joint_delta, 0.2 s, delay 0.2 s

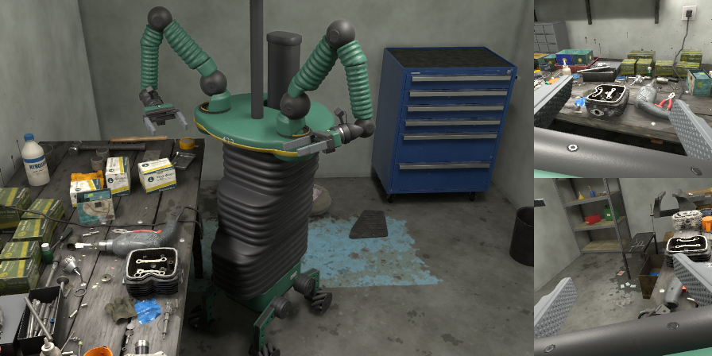R joints 57 31 4 142 61 82 7, 331 -178 277, 43 89 -16, 90 -44 0, 110. L joints 97 24 7 140 57 89 -1, 282 342 326, 85 -51 -13, -52 -81 -27, 110. Torso joints 697. Base. Camera 1529 1163 1048, -70 -52 -49, -60 80 0

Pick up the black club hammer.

R555479429495507498570500 B500500500
